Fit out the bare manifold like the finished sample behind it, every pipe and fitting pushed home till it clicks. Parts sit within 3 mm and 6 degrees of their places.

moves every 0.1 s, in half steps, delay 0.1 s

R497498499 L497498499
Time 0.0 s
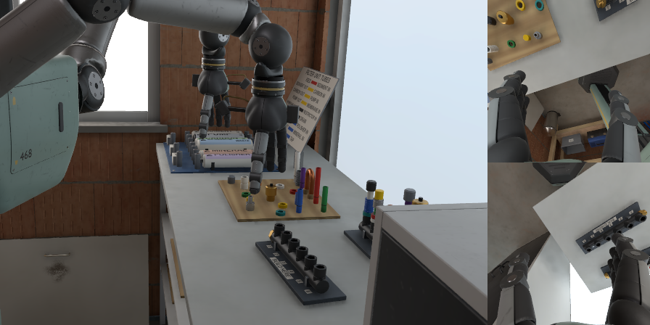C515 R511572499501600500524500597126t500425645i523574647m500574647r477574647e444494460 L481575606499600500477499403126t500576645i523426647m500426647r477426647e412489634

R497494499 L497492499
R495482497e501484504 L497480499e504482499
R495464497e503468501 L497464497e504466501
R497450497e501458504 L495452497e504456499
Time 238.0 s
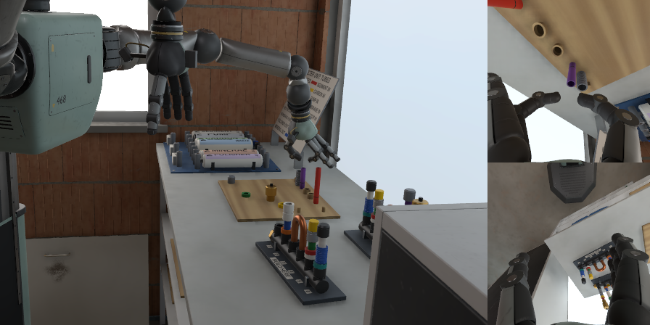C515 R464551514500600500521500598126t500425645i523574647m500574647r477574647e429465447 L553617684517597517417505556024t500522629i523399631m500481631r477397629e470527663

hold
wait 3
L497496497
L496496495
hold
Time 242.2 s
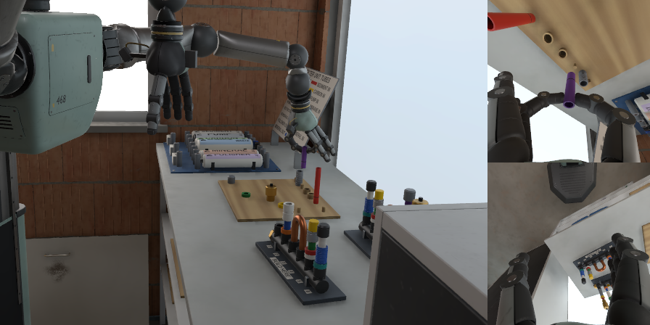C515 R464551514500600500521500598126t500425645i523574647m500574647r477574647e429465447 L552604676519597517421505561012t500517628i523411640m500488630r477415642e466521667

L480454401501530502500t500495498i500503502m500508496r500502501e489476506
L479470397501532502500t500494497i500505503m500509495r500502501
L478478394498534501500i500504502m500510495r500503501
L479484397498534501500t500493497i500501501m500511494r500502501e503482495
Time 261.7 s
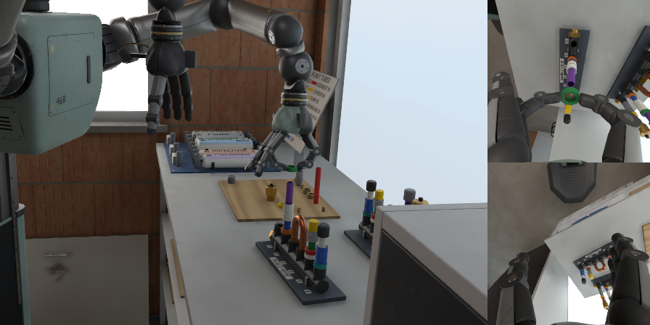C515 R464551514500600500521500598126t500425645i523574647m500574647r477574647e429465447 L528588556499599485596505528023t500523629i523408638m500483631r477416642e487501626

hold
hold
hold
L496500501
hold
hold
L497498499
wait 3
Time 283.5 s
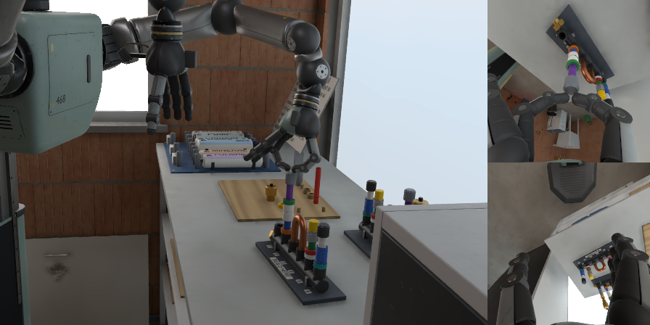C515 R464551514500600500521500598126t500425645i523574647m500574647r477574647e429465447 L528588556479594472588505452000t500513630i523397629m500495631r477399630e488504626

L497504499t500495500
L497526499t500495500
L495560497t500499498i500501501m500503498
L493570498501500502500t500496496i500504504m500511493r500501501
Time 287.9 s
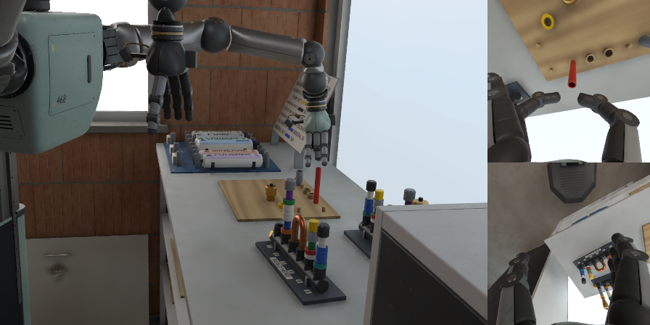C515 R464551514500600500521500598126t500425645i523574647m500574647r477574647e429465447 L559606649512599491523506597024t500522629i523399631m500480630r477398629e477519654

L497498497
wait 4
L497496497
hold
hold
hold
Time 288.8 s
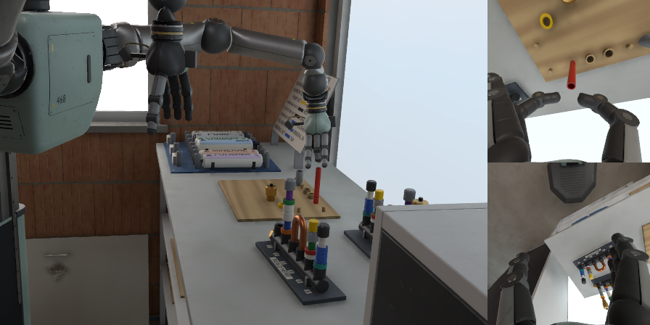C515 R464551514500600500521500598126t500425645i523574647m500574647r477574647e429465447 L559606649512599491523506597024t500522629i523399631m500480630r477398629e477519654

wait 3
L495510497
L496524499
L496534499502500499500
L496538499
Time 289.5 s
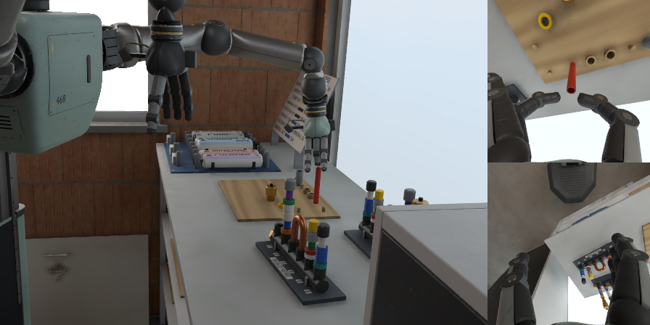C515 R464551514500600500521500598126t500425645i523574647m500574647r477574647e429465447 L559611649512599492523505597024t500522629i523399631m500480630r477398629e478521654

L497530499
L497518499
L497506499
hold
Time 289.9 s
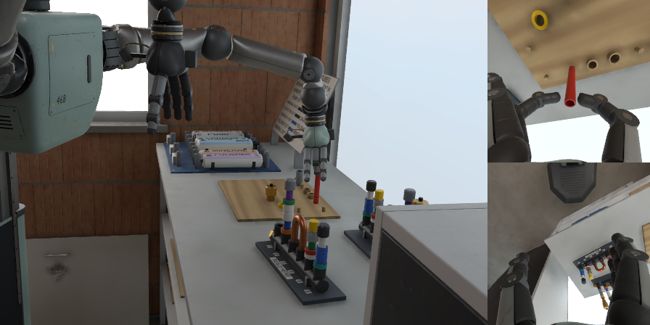C515 R464551514500600500521500598126t500425645i523574647m500574647r477574647e429465447 L559617649512599492523505597024t500522629i523399631m500480630r477398629e478524653

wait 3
Lt500496500i500498498m500503500
Lt500495500m500505500
Lt500495500
Lt500496500m500505500
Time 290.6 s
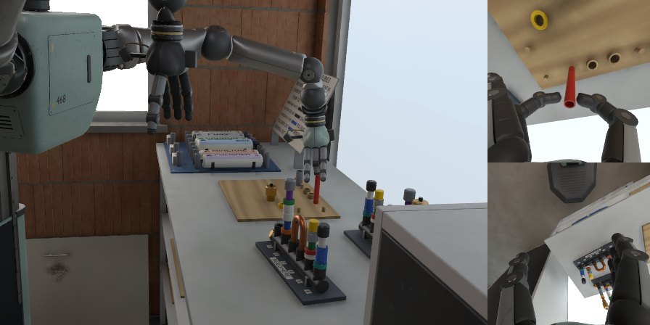C515 R464551514500600500521500598126t500425645i523574647m500574647r477574647e429465447 L559617649512599492523505597018t500519629i523400632m500483630r477398629e478524653

Lt500497500m500505500
Lt500497499m500505500
Lt500500499m500502499
Lt500497497i500500499m500506496r500502502
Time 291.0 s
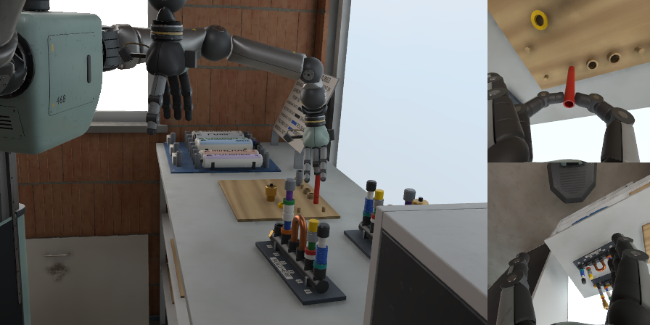C515 R464551514500600500521500598126t500425645i523574647m500574647r477574647e429465447 L559616649512599492523505597012t500516629i523400632m500487631r477398629e478524653

Lt500495496i500503502m500510494r500506505
Lt500494496i500506504m500510494r500508506
L497490497t500493497i500505504m500511495r500507506
L497478497i500503502r500506505
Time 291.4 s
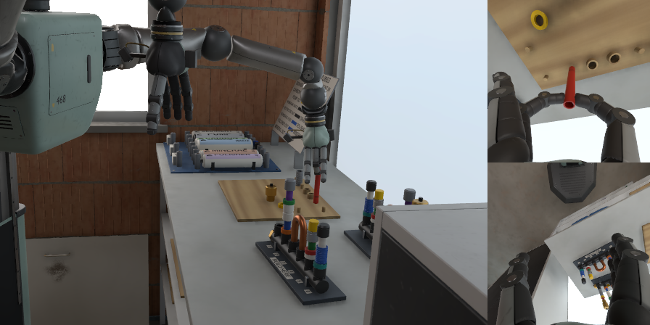C515 R464551514500600500521500598126t500425645i523574647m500574647r477574647e429465447 L559616649512599492523505597010t500516628i523409639m500489629r477405635e478523653

L495464497t500493497i500501501r500507504
L495454497m500511494
L491442486500504500500i500502501r500503502
L482428466500508500500
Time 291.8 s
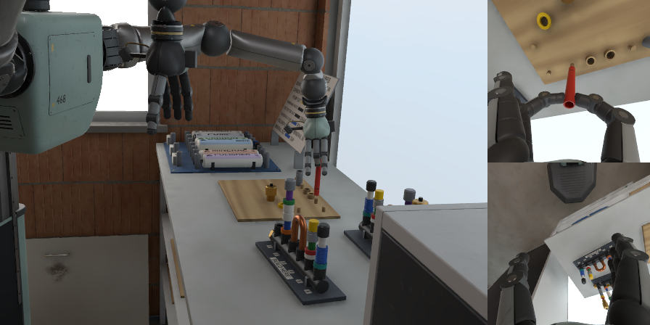C515 R464551514500600500521500598126t500425645i523574647m500574647r477574647e429465447 L559607648513599492524505597010t500516628i523411640m500489630r477415642e477519655

L472430442500514500500e488462508
L465444419500522500500i500503502e489468506
L460462406500530500500i500504502e494480502
L458480404501536502500e497488499
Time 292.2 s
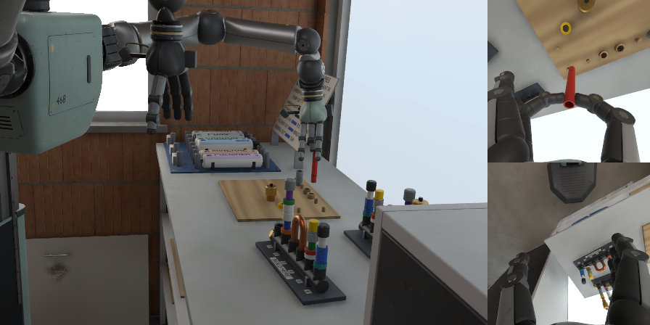C515 R464551514500600500521500598126t500425645i523574647m500574647r477574647e429465447 L553595634512599491536505593010t500516628i523413641m500489630r477414642e474513657

L460490406500538500500e504490492
L462494409498538501500i500503501
L462494411499538503500e511486482
L461494414501538502500i500504502e515476474
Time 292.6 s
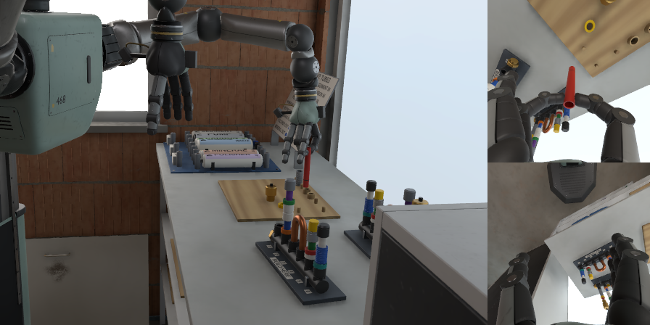C515 R464551514500600500521500598126t500425645i523574647m500574647r477574647e429465447 L544594612508599487564505577010t500516628i523418643m500489630r477414642e474510656

L461494414500538500500i500504502e516480472
L463496413498538501500e518488471
L462496411500538500500
L460496406500538500500
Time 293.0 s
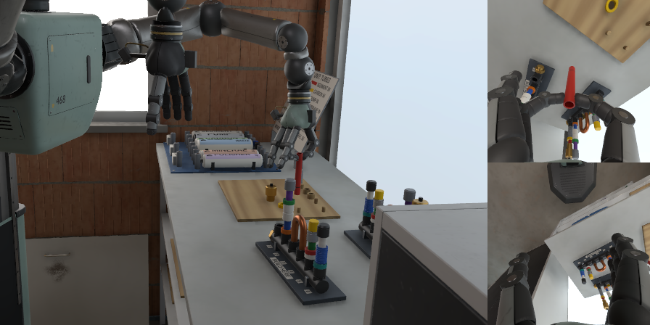C515 R464551514500600500521500598126t500425645i523574647m500574647r477574647e429465447 L536593593504599486583505555010t500516628i523422645m500489630r477413642e477506650

L458498406498534501500
L458498406498532501500
L462500418500526500500
L469504430500520500500e520490453
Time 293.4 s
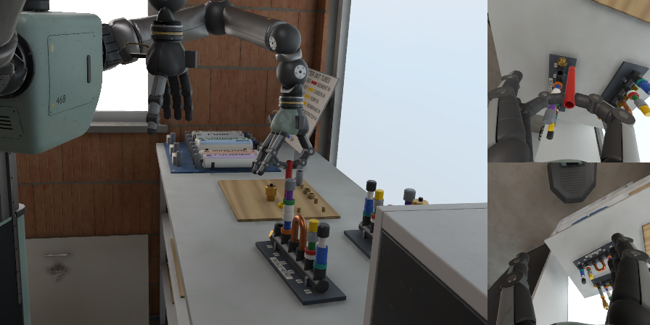C515 R464551514500600500521500598126t500425645i523574647m500574647r477574647e429465447 L528593574500599485594505534010t500516628i523422645m500489630r477413642e482505641

L477508451500512500500e516498465
L486508471e510504480
L491508486
L497502497498500501500
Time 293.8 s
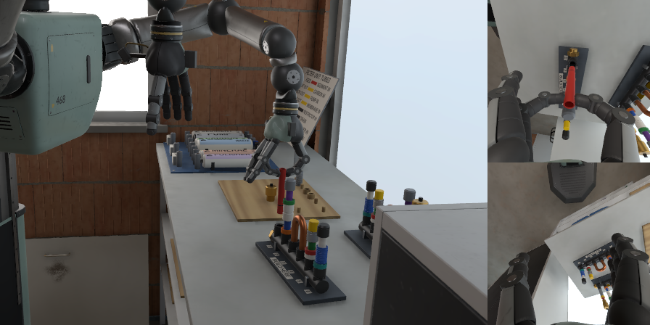C515 R464551514500600500521500598126t500425645i523574647m500574647r477574647e429465447 L524595566499599486596505529010t500516628i523422645m500489630r477413642e485505636

hold
hold
hold
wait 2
L498500501
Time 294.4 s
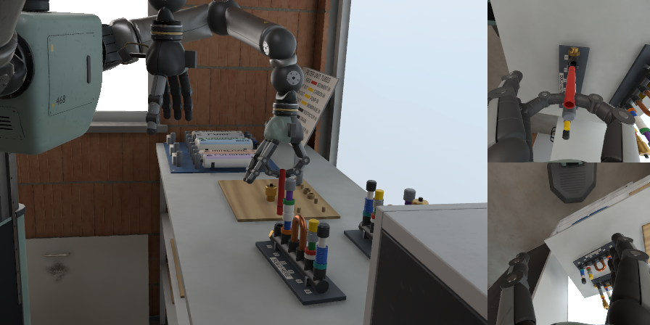C515 R464551514500600500521500598126t500425645i523574647m500574647r477574647e429465447 L525595566499599485596506529010t500516628i523422645m500489630r477413642e484505636

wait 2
L498498501
hold
Lt500491496i500499499m500515491r500497498
Lt500485491i500497498m500523483r500496497
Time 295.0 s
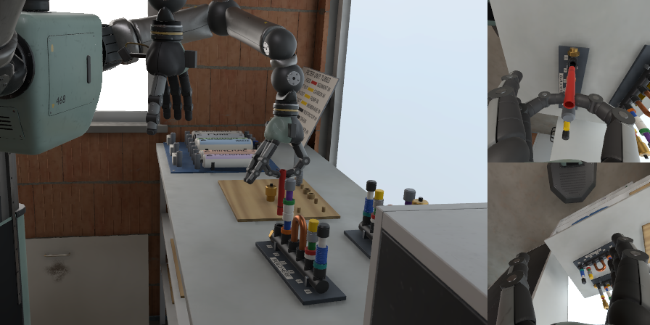C515 R464551514500600500521500598126t500425645i523574647m500574647r477574647e429465447 L525596566499599485596506529010t500516628i523422645m500489630r477413641e484505637

Lt500481487i500498499m500529476r500497498
hold
Lt500480487i500501501m500530476r500498499
Li500502501m500530475
hold
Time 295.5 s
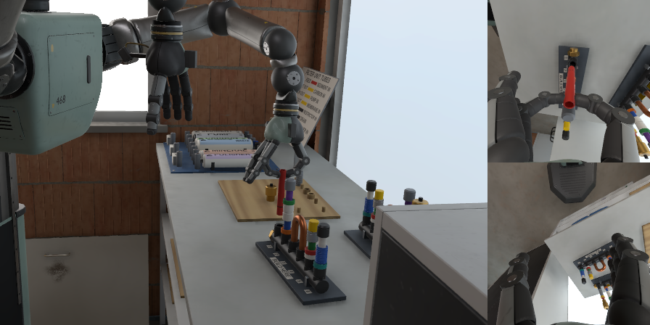C515 R464551514500600500521500598126t500425645i523574647m500574647r477574647e429465447 L525596566499599485596506529009t500515629i523420644m500488630r477412641e484505637

hold
hold
L497500499
hold
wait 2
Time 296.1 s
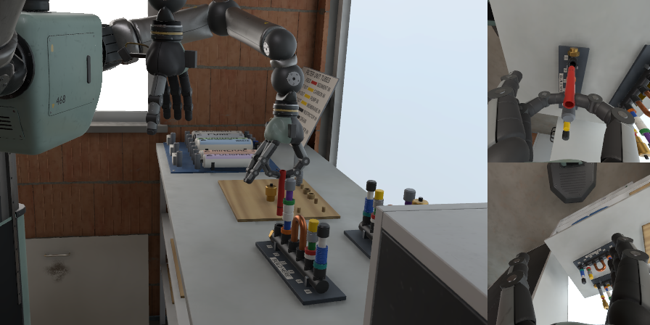C515 R464551514500600500521500598126t500425645i523574647m500574647r477574647e429465447 L525596566499599485596506529009t500515629i523422645m500488630r477411640e485505636

L498506501502500499500
L498516501
L497522499
L497524499
L498520501
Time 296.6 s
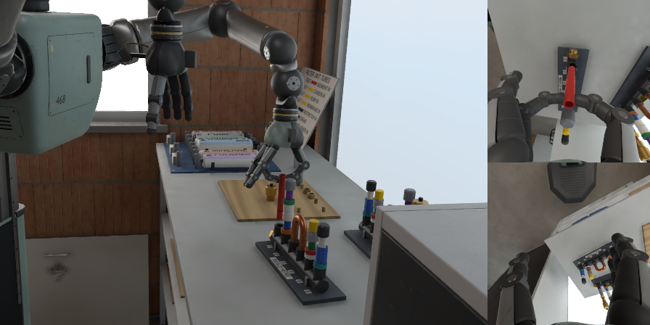C515 R464551514500600500521500598126t500425645i523574647m500574647r477574647e429465447 L525600566499599486596505529009t500515629i523422645m500488630r477411640e485508636

L498516501
L498512501
L497510499
hold
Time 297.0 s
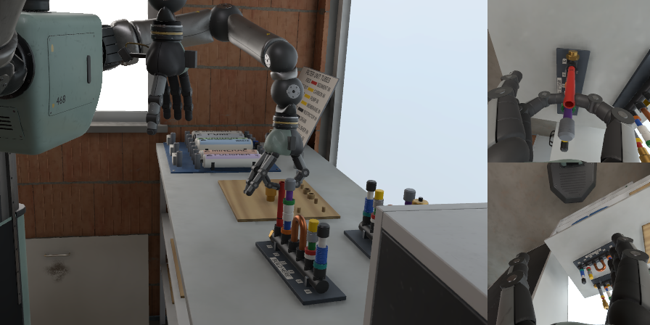C515 R464551514500600500521500598126t500425645i523574647m500574647r477574647e429465447 L525604567499599486596505529009t500515629i523422645m500488630r477411640e486509636

hold
hold
L497510499t500489494m500518489
L497520499t500500501m500501500
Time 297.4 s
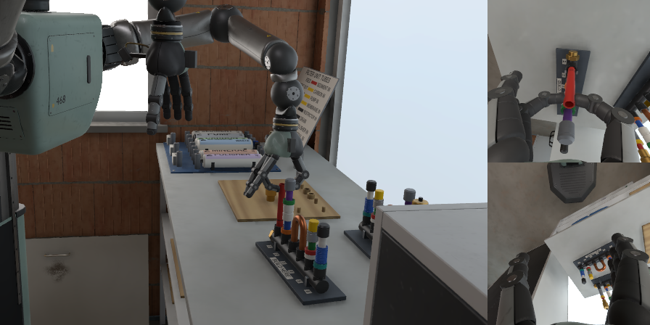C515 R464551514500600500521500598126t500425645i523574647m500574647r477574647e429465447 L525604566499599486596505529009t500515629i523422645m500488630r477411640e486510635

L496516501t500501500m500500501
L498504501m500499500
Lt500501499
Lt500501499m500499499
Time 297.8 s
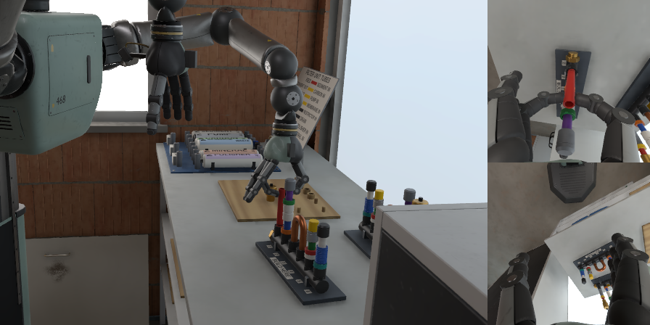C515 R464551514500600500521500598126t500425645i523574647m500574647r477574647e429465447 L525607566499599486596505529013t500517629i523422645m500487631r477411640e486511635

Lt500505499i500498499m500495499r500499499
Lt500506500i500488493m500493500r500493495
L497492499i500486492r500490492
L497482499t500501500i500486492m500498500
L497474499i500489492
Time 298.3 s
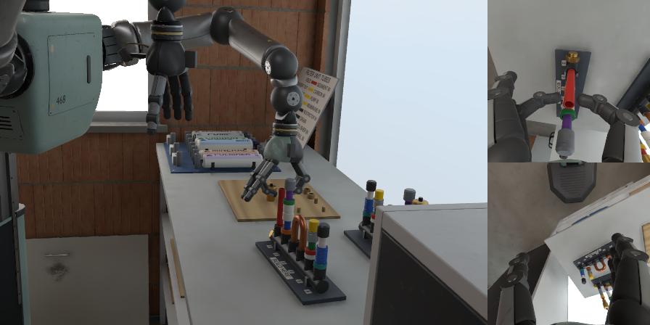C515 R464551514500600500521500598126t500425645i523574647m500574647r477574647e429465447 L525606566499599486596505529024t500522629i523411639m500480631r477405635e486510635

L496472499i500490492
L496478499i500492494r500496497
L496484499
Li500498498r500495496
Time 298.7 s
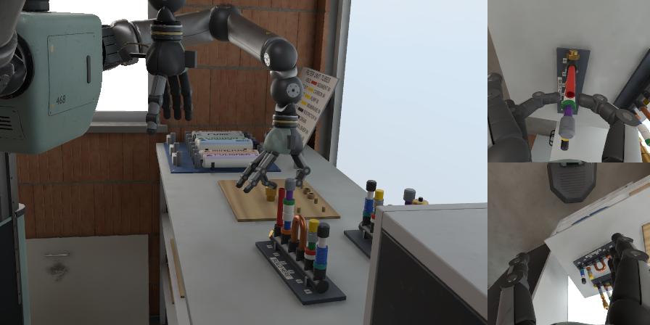C515 R464551514500600500521500598126t500425645i523574647m500574647r477574647e429465447 L525602566499599486596505529023t500521628i523398630m500481630r477404635e486508636

Lr500496496
Li500500499r500496496
Lr500496496
Li500498498r500498498
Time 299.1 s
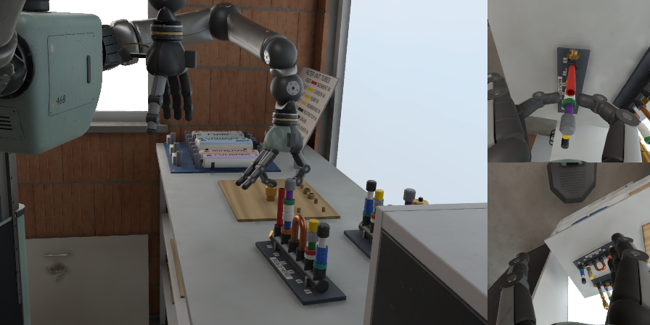C515 R464551514500600500521500598126t500425645i523574647m500574647r477574647e429465447 L525601566499599486596505529023t500521628i523402633m500481630r477402634e486508636

hold
Lt500499500i500496496m500501500r500495496
Lt500495500m500505500
hold
Lm500505500
Lt500497500m500505500
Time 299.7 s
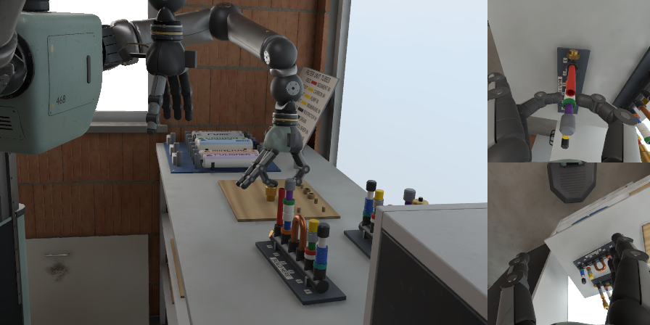C515 R464551514500600500521500598126t500425645i523574647m500574647r477574647e429465447 L525601566499599486596505529015t500518628i523402633m500485630r477399631e486508636

Lt500497500m500505500
Lt500497500m500505500
Lt500496500m500505500
Lt500496500m500505500
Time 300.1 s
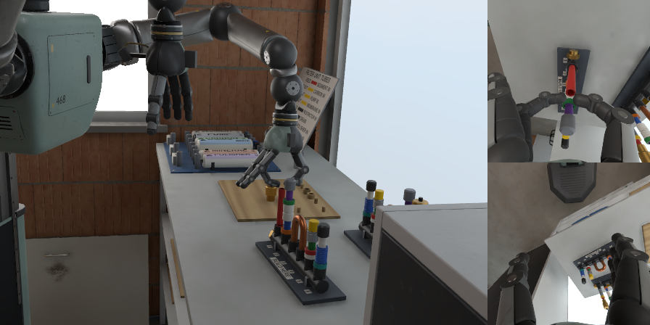C515 R464551514500600500521500598126t500425645i523574647m500574647r477574647e429465447 L525601566499599486596505529007t500515629i523402633m500490630r477398630e486508636

Lt500496500m500505500
Lt500496500
Lt500496500
Lt500495500
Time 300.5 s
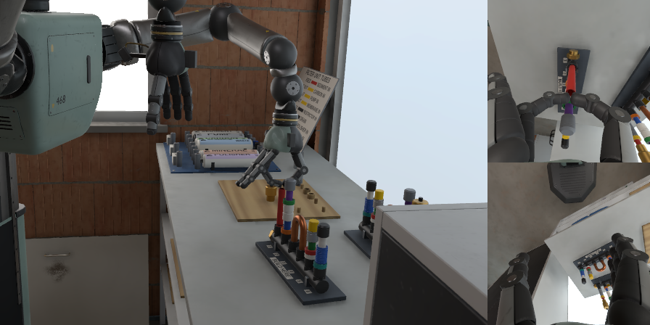C515 R464551514500600500521500598126t500425645i523574647m500574647r477574647e429465447 L525601566499599486596505529000t500511629i523402633m500495631r477398630e486508636

L497502499t500500499
L497508499t500499498i500497497m500505497r500501501
L497530499t500499498i500499499m500505497r500503502
L497546497t500498499i500499500m500504498r500504503
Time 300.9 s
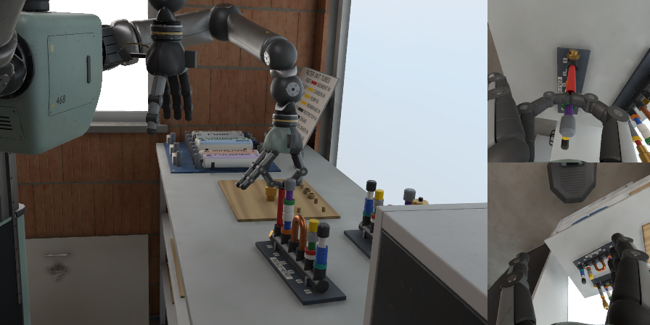C515 R464551514500600500521500598126t500425645i523574647m500574647r477574647e429465447 L525603566499599485596505529000t500509628i523403634m500495630r477399631e486509636

L494546500t500495499i500499499m500509496
L494542500501502502500t500487494i500500499m500522487r500506504
Lt500480488i500504503m500531475r500506505
Lt500479487i500507505m500533473r500507505
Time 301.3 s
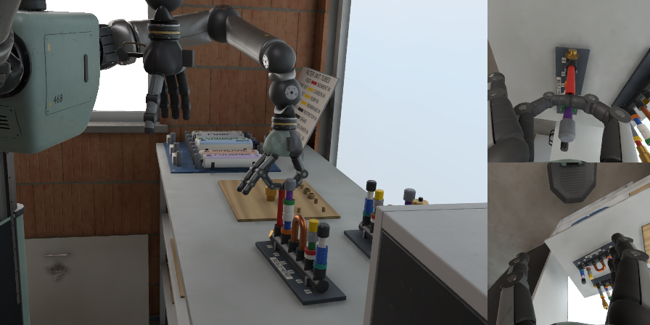C515 R463551514501600500521500598126t500425645i523574647m500574647r477574647e429465447 L525604566501599485596504528000t500509624i523403634m500495626r477404634e486510635

L494534502t500480489i500506504m500531476r500506503e504512494
L494514502t500488495i500501500m500522486r500501500e501500497
L494494500t500505504i500493494m500500499r500491494e498492501
L496478499t500517505i500489492m500482503r500490493
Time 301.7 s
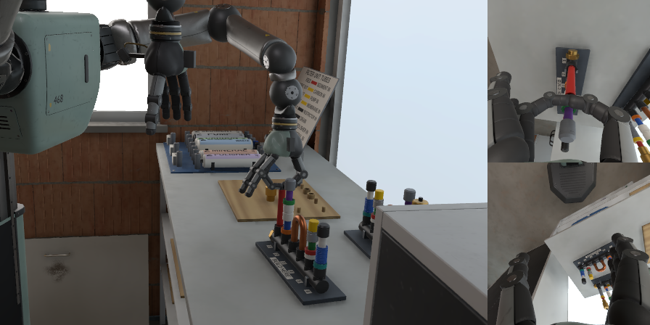C515 R464551514500600500521500598126t500425645i523574647m500574647r477574647e429465447 L525603566499599486596505528000t500508625i523409638m500496627r477410638e486509635

L496464506t500518505i500490492m500480503r500490492
L500456532497496499500i500495496m500483503
L506456561497490499500i500497498r500497498
L514472586499484498500t500504500
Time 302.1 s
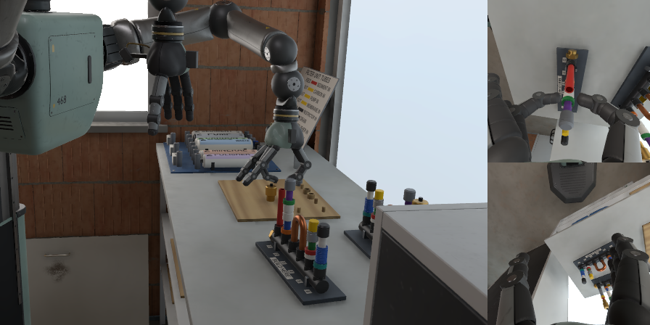C515 R464551513500600500521500598126t500425645i523574647m500574647r477574647e429465447 L526596571500599485595505530028t500524630i523398630m500478630r477402633e482506642

L521494601499480496500r500496496
L522510606497476497500t500501499r500497497e462512563
L520516605497474497500
L518516606498470494500
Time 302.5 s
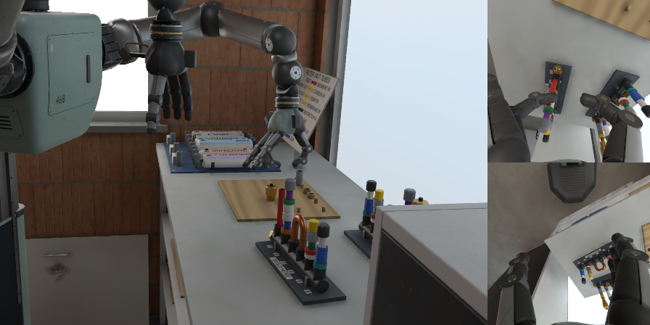C515 R464551514500600500521500598126t500425645i523574647m500574647r477574647e429465447 L530596593504598483589504545033t500526629i523397629m500476630r477398630e473509656

L517516604498468494500
L517516604498466494500
L519518601496466495500
L519518601496464495500e463520535
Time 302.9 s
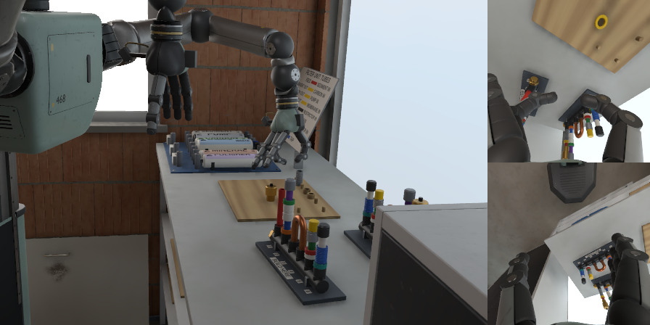C515 R464551514500600500521500598126t500425645i523574647m500574647r477574647e429465447 L535600616512598483576502565033t500526629i523397629m500476630r477398629e464515668

L519518601498464494500e466516530
L518516599498464494500e470516525
L517516604496464495500
L519516601496464493500
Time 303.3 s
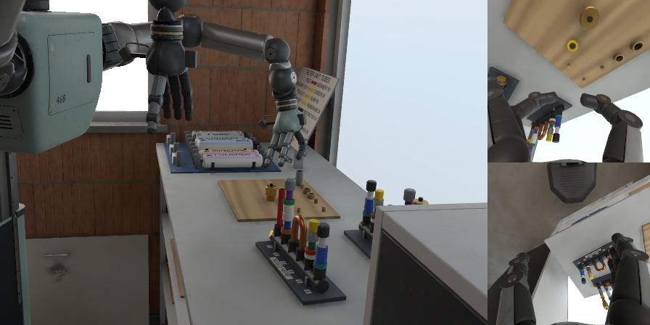C515 R464551514500600500521500598126t500425645i523574647m500574647r477574647e429465447 L540604638520597484555502583033t500526629i523397629m500476630r477398629e456518674

L517518604498464494500
L518516599498468494500
L519516601498468494500
L519518603498470494500
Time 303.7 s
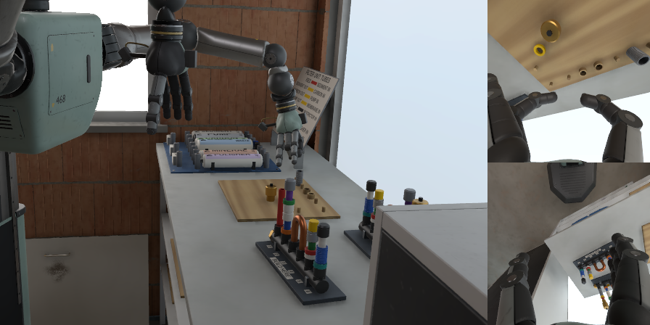C515 R464551514500600500521500598126t500425645i523574647m500574647r477574647e429465447 L545608661528595488532503595033t500526629i523397629m500476630r477398629e452522677

L517520597496474495500
L516526594499476496500e518506492
L516530587499480496500e528508482
L512532568499486496500
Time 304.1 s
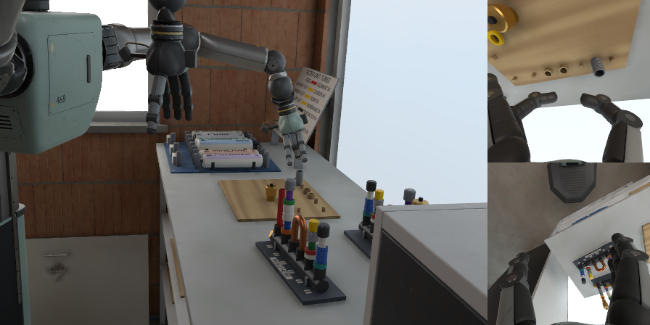C515 R464551514500600500521500598126t500425645i523574647m500574647r477574647e429465447 L549614683532594492513504599033t500526629i523397629m500476630r477398629e456524675

L507534546501490497500
L503528522
L499518509
L496508501
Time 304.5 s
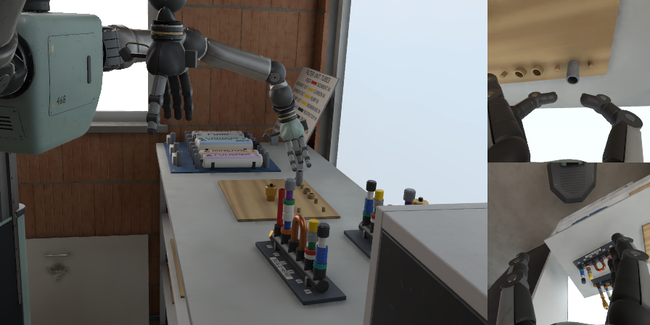C515 R464551514500600500521500598126t500425645i523574647m500574647r477574647e429465447 L551621692534594493507504600033t500526629i523397629m500476630r477398629e459527673

hold
hold
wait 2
L497496497
hold
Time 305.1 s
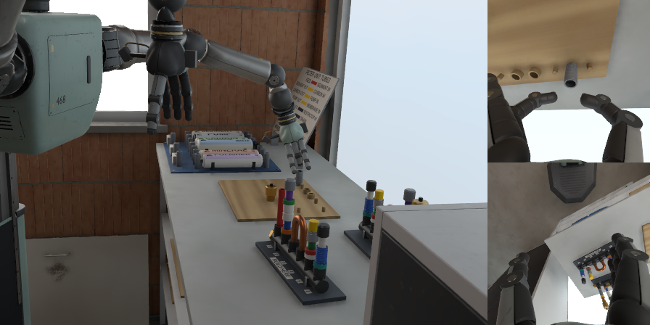C515 R464551514500600500521500598126t500425645i523574647m500574647r477574647e429465447 L551622692534594494507504600033t500526629i523397629m500476630r477398629e459528673

L497496497
L497496497
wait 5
L497510499
L497522499498500501500
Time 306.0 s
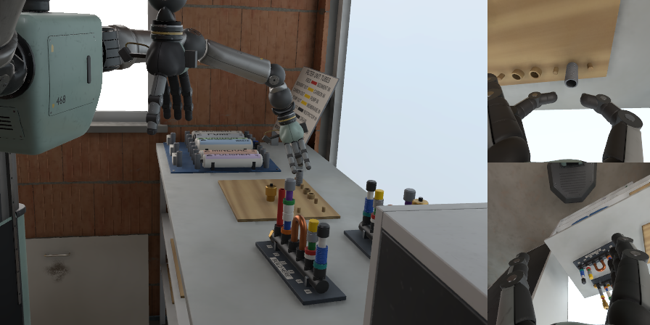C515 R464551514500600500521500598126t500425645i523574647m500574647r477574647e429465447 L551623692534594494507504600033t500526629i523397629m500476630r477398629e459528673

L497532499
L497536499
L497528499
L497516497
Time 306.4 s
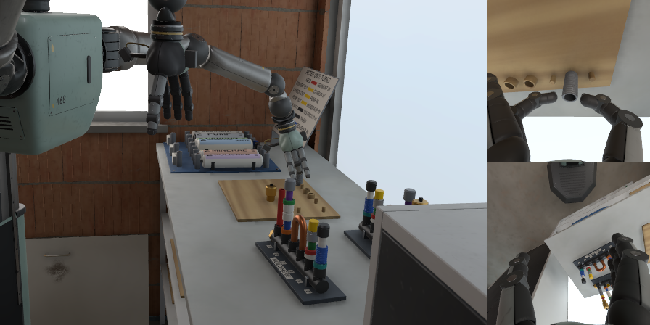C515 R464551514500600500521500598126t500425645i523574647m500574647r477574647e429465447 L551630692533594493507505600033t500526629i523397629m500476630r477398629e461531671

L497506497
hold
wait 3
Lt500496500m500503500
Lt500495500m500505500
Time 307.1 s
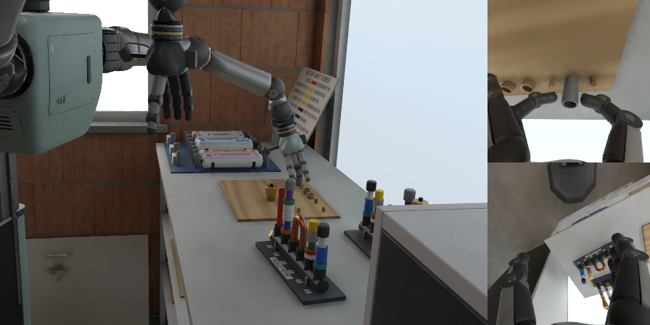C515 R464551514500600500521500598126t500425645i523574647m500574647r477574647e429465447 L551632692533594493507505600032t500525629i523397629m500476630r477398629e461532671

hold
Lt500497500m500505500
Lt500497500m500505500
hold
